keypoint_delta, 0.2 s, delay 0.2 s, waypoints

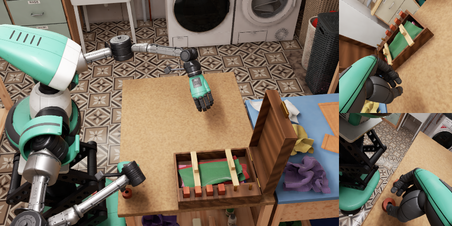R -217 1088 754, -19 98 -4, -18 0 98, 26, tips 15 27 125, 21 67 126, 4 68 125, -13 67 121, -28 70 109. L 91 1030 1088, 25 97 -3, -11 6 99, 4, tips 15 -38 125, 21 -56 125, 4 -56 125, -12 -57 121, -27 -59 109. Base. Camera 1171, -3 70 72, 100 4 0

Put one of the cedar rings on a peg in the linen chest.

R500500500502499495500499504t499500500i500501500m500500500r500500500l500500500 L503500482499500504499499495t500500500i500500500m500500500r500500500l500500500 B500500517
